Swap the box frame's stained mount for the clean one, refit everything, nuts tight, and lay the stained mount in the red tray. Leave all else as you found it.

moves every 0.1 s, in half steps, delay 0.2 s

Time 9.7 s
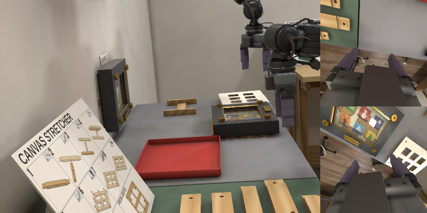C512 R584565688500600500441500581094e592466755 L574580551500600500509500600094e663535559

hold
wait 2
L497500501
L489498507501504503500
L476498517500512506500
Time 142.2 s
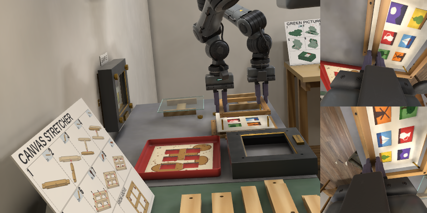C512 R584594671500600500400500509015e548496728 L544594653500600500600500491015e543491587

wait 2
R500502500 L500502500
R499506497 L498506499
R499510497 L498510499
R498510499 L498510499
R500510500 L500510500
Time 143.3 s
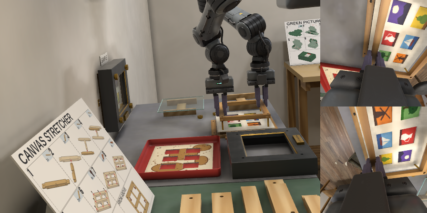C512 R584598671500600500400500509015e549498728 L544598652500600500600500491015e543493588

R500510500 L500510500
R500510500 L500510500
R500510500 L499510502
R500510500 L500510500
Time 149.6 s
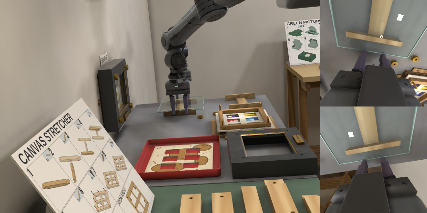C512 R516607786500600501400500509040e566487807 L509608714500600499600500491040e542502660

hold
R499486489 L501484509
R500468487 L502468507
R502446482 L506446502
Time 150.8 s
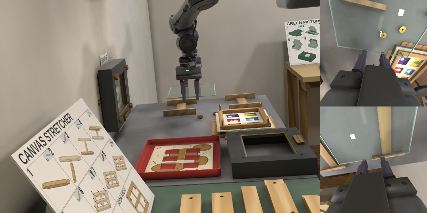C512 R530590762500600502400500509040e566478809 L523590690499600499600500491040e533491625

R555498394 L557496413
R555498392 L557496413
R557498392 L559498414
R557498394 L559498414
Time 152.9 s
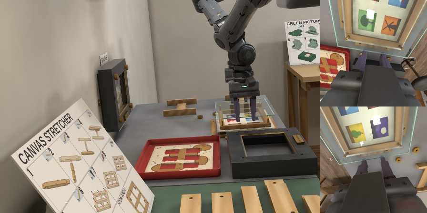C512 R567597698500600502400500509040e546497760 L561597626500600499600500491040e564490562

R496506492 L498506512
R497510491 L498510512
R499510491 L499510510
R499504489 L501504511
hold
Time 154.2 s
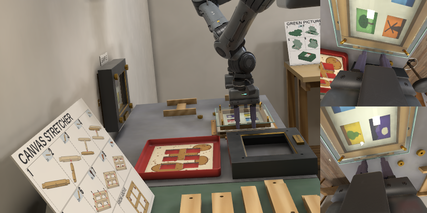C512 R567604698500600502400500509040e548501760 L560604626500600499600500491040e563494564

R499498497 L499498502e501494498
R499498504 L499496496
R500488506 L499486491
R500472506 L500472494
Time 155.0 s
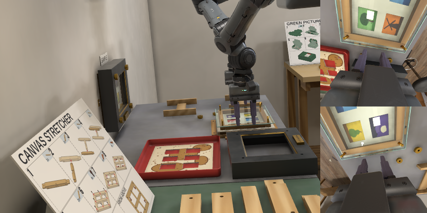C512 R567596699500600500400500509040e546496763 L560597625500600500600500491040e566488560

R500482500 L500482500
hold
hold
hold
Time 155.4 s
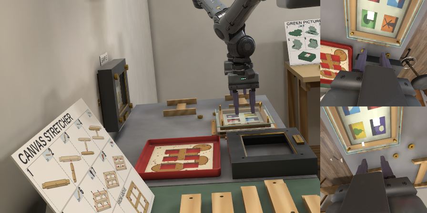C512 R567590699500600500400500509040e545492763 L560590624500600500600500491040e567486559

B499503500
B497512500
B494523500
L500498494 B491535500
B488545500
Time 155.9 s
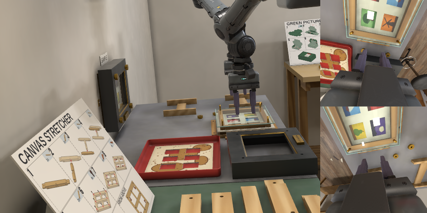C512 R567590697500600500400500509040e546492758 L561591622500600500600500491040e568486554

B486552500
B485557500
B484560500
R500500500 B484561500
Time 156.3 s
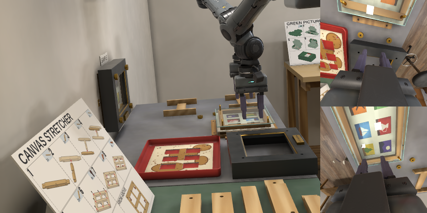C512 R571590672500600500400500509040e550492735 L565590597500600500600500491040e571486532

B484559500
B485554500
B487547500
B490538500
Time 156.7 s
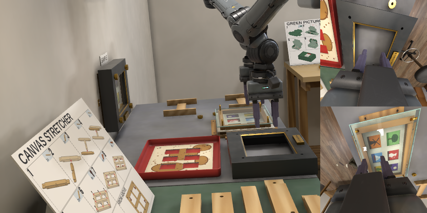C512 R576590645500600500400500509040e554492709 L569590570500600500600500491040e576486505

B493528500
B496517500
hold
hold
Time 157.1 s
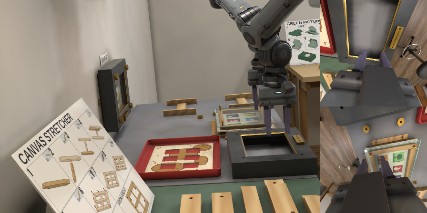C512 R578590632500600500400500509040e557492695 L571590557500600500600500491040e578486492

R495500494500484500520 L496500499500516500520 B500500500
R493500477500466500500 L493500487500534500500
R489500457500442500500 L489500475500558500500
R482500450500422500500 L484502476500578500500
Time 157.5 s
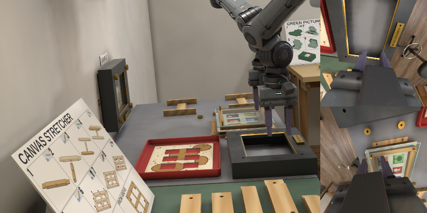C512 R577590631500600500400500501040e556492693 L571590557500600500598500482040e579486491

R480500445500410500500e493476437 L481502473500590500500
R480500439500404500500e495472429 L482500469500596500500e517484486
R481502435500402500500e500472429 L482500469499598502500e517486486
R480502439500404500500 L480500471499596502500e516488488
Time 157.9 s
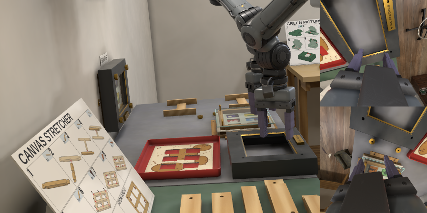C512 R574590619500600500417500444060e555487679 L567591551501600500571500430060e583483488

R482504446500412500500 L483504474500588500500e514490490
R482506452500424500500e508508463 L484506476500576500500
R487512469500448500500e507528483 L490512484500552500500
R496516486500472500500e506528494 L496516492500528500500
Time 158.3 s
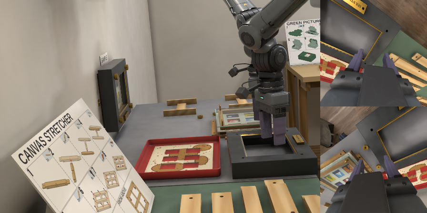C512 R569591606500600500472500404060e556484666 L563591544500600500510500401060e586481486

R497510495e503512499 L501512498500512500500
hold
hold
R500500500
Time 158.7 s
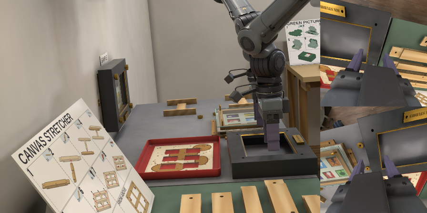C512 R568593603500600500490500400060e557488665 L563594542500600500491500400060e586482486

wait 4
R502500501
hold
hold
hold
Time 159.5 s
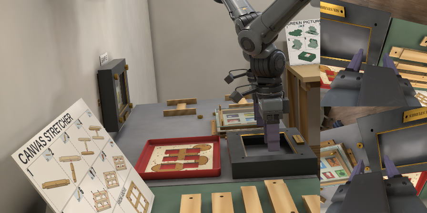C512 R568593603500600500490500400060e557488665 L563594542500600500491500400060e586482486

R502512501 L500510500
R502522501e505528506 L500522500
R503530499e508542507 L502532501
R501534498 L500534500
R500532500 L501530498
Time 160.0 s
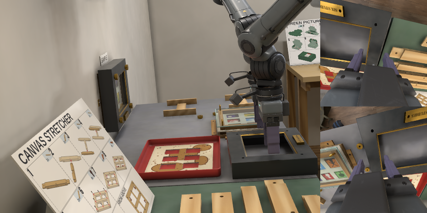C512 R568597603500600500490500400060e558493666 L563597542500600500491500400060e584484487

R500524500 L500524500
R500514500 L500514500
hold
hold
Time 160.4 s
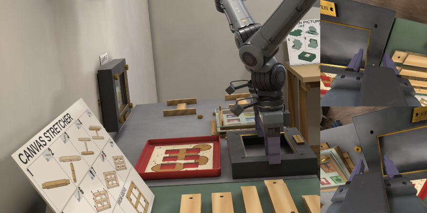C512 R568603602500600500490500400060e559497665 L563603542500600500491500400060e583486488

R500498500500498500460 L500500500502500501460
R500498500500498500460 L500500500502500501460
R500500500500500500460 L500500500500500500460
hold
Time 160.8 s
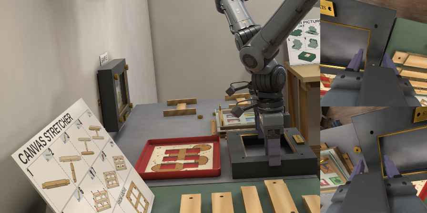C512 R568603603500600500491500400060e559497665 L563603542500600500491500400060e583486488

hold
R500500500500500500460 L500498500500500500460
R500500500500500500490 L499498502500500500490
R500500500500500500490 L499498502500500500490
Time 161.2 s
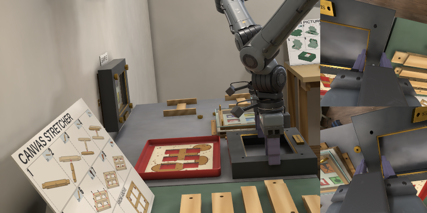C512 R568603603500600501491501400044e559497665 L563603542500600500491500400044e583486488

R500500500500500500490 L500498500500500500490
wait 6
L499498502
hold
hold
R501482498 L500480500
R500460500 L499458502
R499434508 L499434510
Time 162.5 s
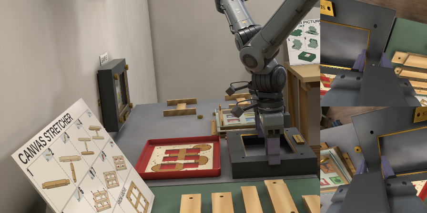C512 R569603603500600500491500400044e558496665 L563603542500600500491500400044e583485488

R498420525 L498420527
R498428552 L498426554
R496446578 L497446581e435486540
R498468600501500498500 L497470602e410496564
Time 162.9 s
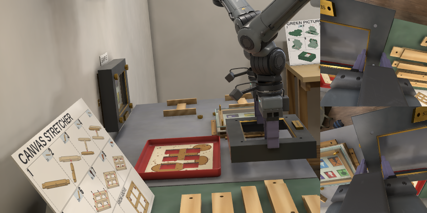C512 R568588606499600500491500400044e555487673 L563588546500600500491500400044e583481488

R498486606 L495486610e403504580
R499498609 L498496611e408512592
R498500611 L498498611e417514602
R498500611 L498498613
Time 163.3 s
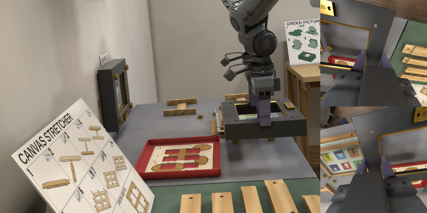C512 R568583628499600500491500400044e555482696 L562582568500600499491499400044e562481505

R497498608 L496498610
R497500608e540480605 L496498610
R499500609e550478602 L498498611e455496614
R498500611e558480600 L496498612e463484616
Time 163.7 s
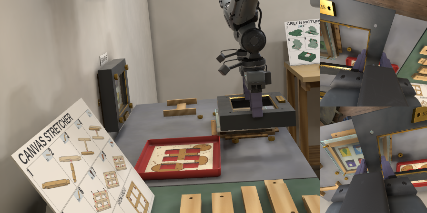C512 R567583652499600500491500400044e562479720 L562583592501600499491499400044e548485530

R497500608e568482597 L496496610e476494614
R498502606e575484589 L497498608e486502603
R499506602 L498502604
R499516582e565512559 L497514583
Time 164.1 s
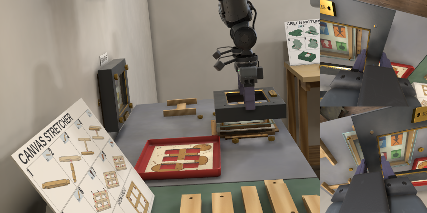C512 R567583676499600500491499400044e577475742 L561583616500600499491499400044e542484556

R499530554e544528533 L497526556
R499540523 L498536525
R500538506 L500534506
R498524499 L498520499
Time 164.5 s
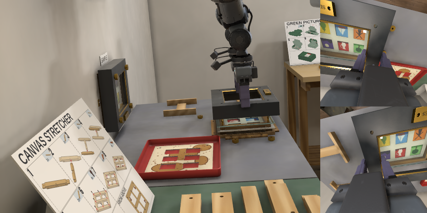C512 R567588692499600500491500400044e588479751 L561589632501600499491499400044e544488569

hold
L499494502
hold
R502500501
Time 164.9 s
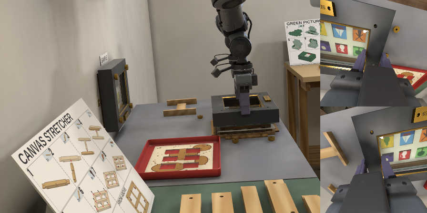C512 R567591692499600500491500400044e588480750 L561591632500600499491499400044e544490569

hold
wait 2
R499506502 L497500503
R499510502 L497506503504502501500
R502510501 L499508504
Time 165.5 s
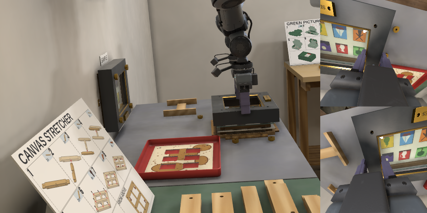C512 R567591692499600499491499400044e588481750 L561591632500600499491499400044e544490569

R500510500 L499506502
R500510500 L499506502
R499510502 L499506502
R500510500 L499508502
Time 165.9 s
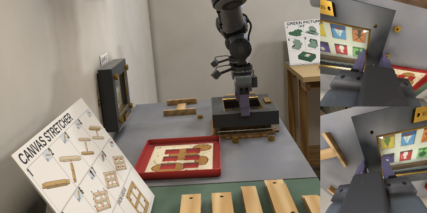C512 R567594692499600499491499400044e588482750 L561593632500600499490499400044e544492569

R500510500 L499506502
R500510500 L499506502
R500510500 L499506502
R500510500 L499506502
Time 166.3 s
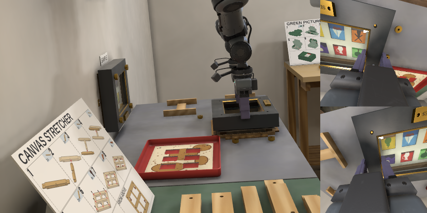C512 R567596692499600499491499400044e587483749 L561596632500600499490499400044e545493570

R500510500 L499506502
R499510502 L499506502
R500512500 L499506502
R502512501 L499508502
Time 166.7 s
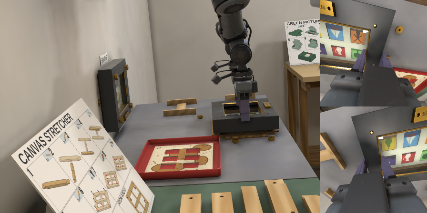C512 R567598692499600499491499400044e587484749 L561598632500600499490499400044e545494570

R502510501 L499508502
R500510500 L499506502
R500510500 L499504502
L499502502
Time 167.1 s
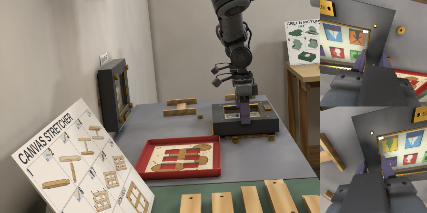C512 R567601692499600499490499400044e586486748 L561600632500600499490499400044e545496570

hold
L499498502502500501500
R500504500500500500500
hold
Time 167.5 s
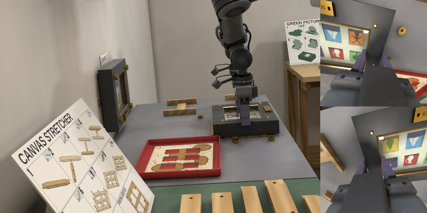C512 R567601692500600500490500400044e586486748 L561601632500600500490500400044e545496570

R500500500 L500496500500500500500
hold
L500498500
hold
L500496500
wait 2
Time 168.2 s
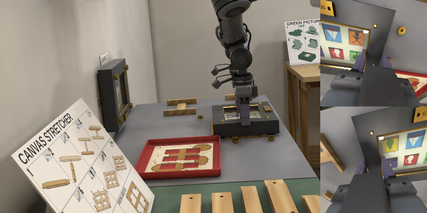C512 R567601692500600500490500400044e586486748 L561601632500600499490499400044e545496570

hold
R500500500500500500516 L500498500500500500516
L500502500
hold
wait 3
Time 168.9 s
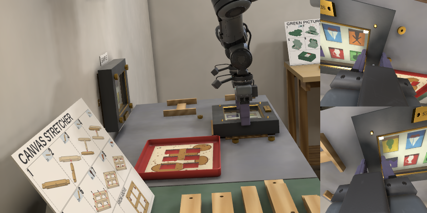C512 R567601692500600500490500400056e586486748 L561601632500600500490500400055e545496570

hold
R500492500 L500490500502500501500
R500478500 L499476502
R493464502502492501500 L501464498500492500500
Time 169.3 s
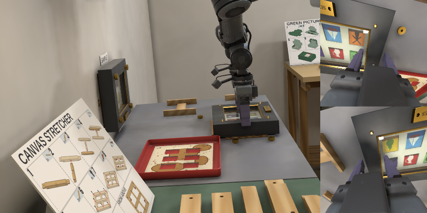C512 R567601692500600500490500400060e586486748 L561600632500600500490500400060e545496569

R483454507502480501474 L507456492500480500474
R463462511500458500500 L516462482500456500500
R441480519501430498500 L526480471500430500500e499504470
R425494524501412498500 L535494463500414500500e498496474
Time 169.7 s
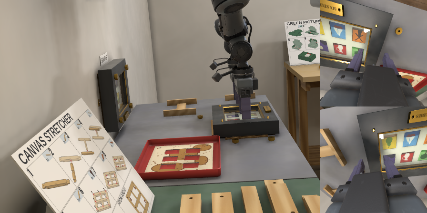C512 R564593693499600500502500400060e587480750 L562592631500600500502500400060e544493566

R418498526500406500500e481492486 L536498459501406498500e500500473
R418500528499402502500 L536500459501402498500e500496475
R420500527500400500500e479498481 L538502460499400497500e502504475
R423502526500406500500e478504478 L535504463498406499500e504516474
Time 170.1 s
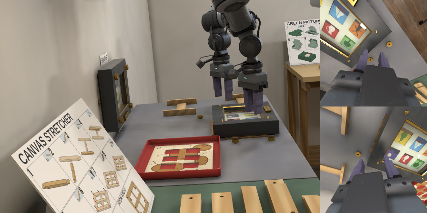C512 R548591699500600500563500422044e582478746 L569591623500600501563501422034e544492559

R429508524500416500500 L532508466500414500500e506520475
R448526519500436500500 L526526472500436500500e505518483
R467548511499460502500e482532477 L516548484500462500500
R487554507501480503500e495544488 L508554494500480500500
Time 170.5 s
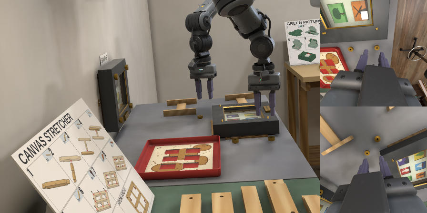C512 R532593704500600500597500478034e576478740 L577592615500600501598500478034e545496554

R499546502e499536491 L505546497
R498528499500500500500 L498528499
hold
R500502500 L500502500
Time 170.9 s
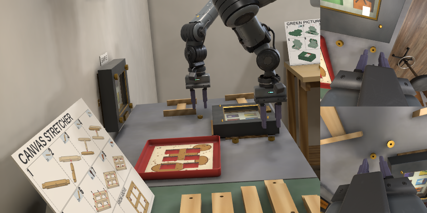C512 R529603705500600500600500491034e575486738 L578603613500600500600501491034e547502554

hold
hold
hold
hold
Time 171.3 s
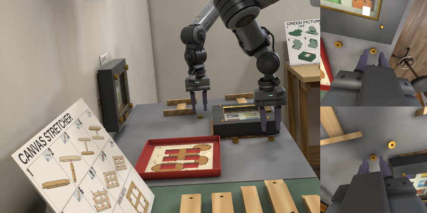C512 R529604705500600500600500491034e575486738 L578603613500600500600501491034e547502554

R500510500 L500510500
R500520500 L501520498
R501526498 L501526498
R501528498 L501528498
R499524502 L500526500
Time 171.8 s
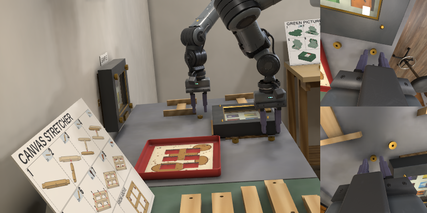C512 R529607705500600500600500490034e574488736 L578606613500600500600500491034e548504554

R502520501 L500520500
L500510500
R500504500
hold
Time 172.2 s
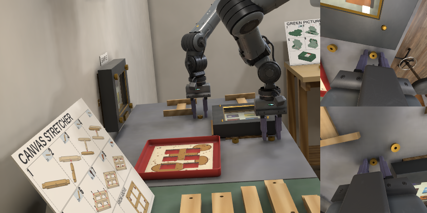C512 R529612705500600500600500491034e574491735 L578611613500600500600501491034e549507554

R500500500500500500466 L500500500500500500466
hold
hold
hold
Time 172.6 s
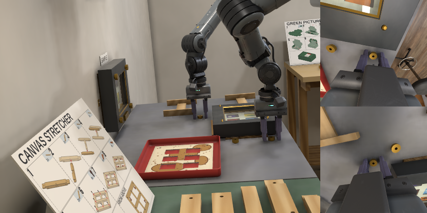C512 R529612705500600500600500491034e574491735 L578612613500600500600501491034e549507554

hold
hold
hold
hold
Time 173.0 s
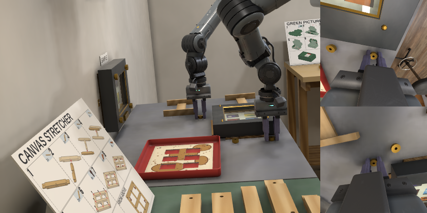C512 R529612705500600500600500490021e574491735 L578612613500600500600501491021e549507554

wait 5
L499500502
hold
hold
hold
R500484500 L501486498
R500464500 L501466498
R497440501 L497442501
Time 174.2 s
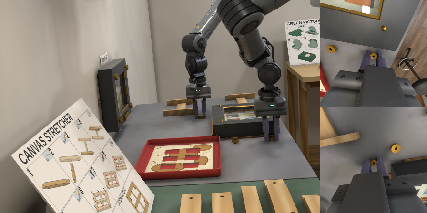C512 R529611705500600500600500491021e574490735 L578610613500600500600500491021e549506554

R500424500 L499424504e482456503
R506424495500502500500 L500424506499494497500e482452509
R516436488500504500500 L503436518499486497500e482450524
R538460472500510500500 L506460540500468500500e487462553
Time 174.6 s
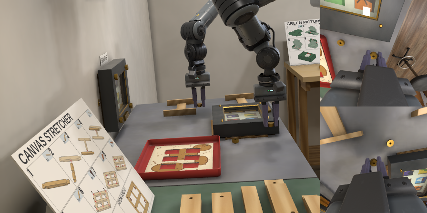C512 R529596705500600500599500490021e577482740 L578596614500600500600500493021e546498554

R559482458501518498500 L508484561500450500500e497486570
R570496453501520498500 L509496570498442499500e500488580
R566504452500518500500 L507502569498444499500e505496575
R546510466500514500500 L503510549500460500500e508510547
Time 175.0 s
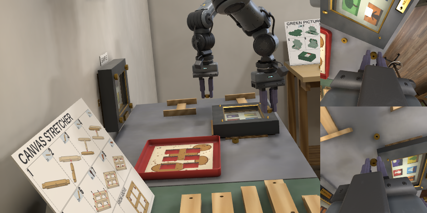C512 R541590697500600500598500479021e580480744 L580590625500600500597500526021e544492568

R527516481498508499500 L504516527502478501500
R509512490 L501510511502490501500
hold
R500500500
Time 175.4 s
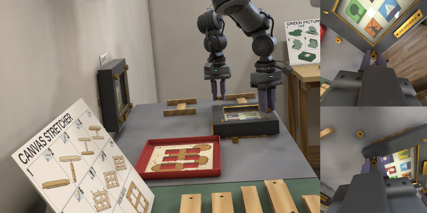C512 R548593691500600500596500472021e580482744 L580593632500600500589500545021e546495575

hold
hold
hold
hold
R500502500500482500500 L500502500500492500500
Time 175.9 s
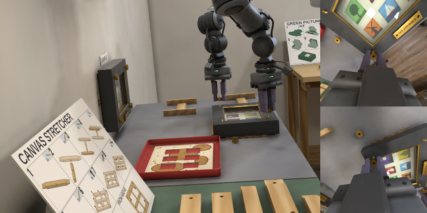C512 R548593691500600500596500472021e580482744 L580593633500600500589500545021e546495575

R500506500500458500500 L500506500500484500500
R498508499500430500500 L500508500500474500500
R498510499500410500500e485486487 L500508500500466500500
R501510498500412500500e485484487 L500510500500466500500
